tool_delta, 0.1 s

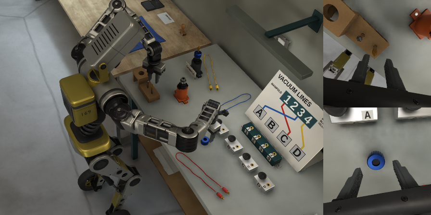R 285 1466 1113, 0 100 -1, 61 0 -79, 62. L 17 1386 1413, 0 100 0, 86 0 -51, 32. Base. Camera 1530, 3 75 66, 100 -4 0

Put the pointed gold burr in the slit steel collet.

R500500500 L497495505500500498500 B500500500
